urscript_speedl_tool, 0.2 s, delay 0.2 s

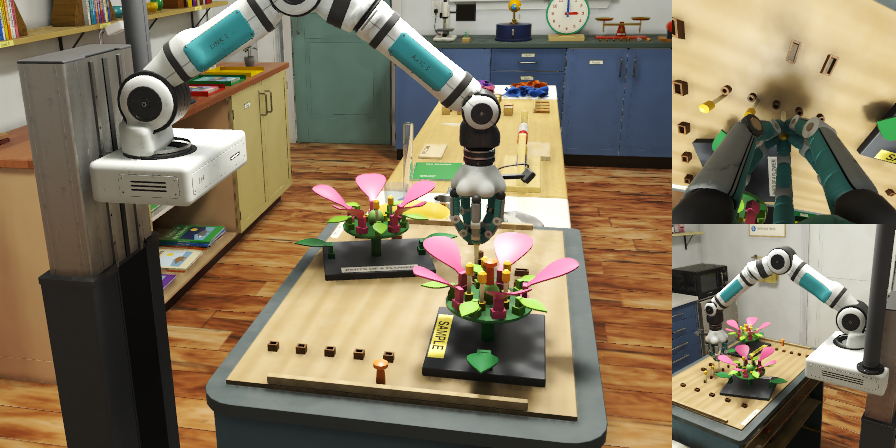R 263 540 1456, 0 100 0, -76 0 -65, 8, tips 0 -11 146, 11 -3 147, 7 10 146, -7 10 147, -12 -4 146. Base. Camera 634, -1 33 94, 100 3 0

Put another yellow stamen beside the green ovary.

speedl(in_tool([-0.179, 0.052, -0.177, 0.00, 0.00, 0.02]), a=5)
rq_move(255)
set_thumb([0.000, 0.000, 0.000])
set_index([0.000, 0.000, 0.000])
set_middle([0.000, 0.000, 0.000])
set_ring([0.000, 0.000, 0.000])
set_little([0.000, 0.000, 0.000])
set_base([0.000, 0.000, 0.00])
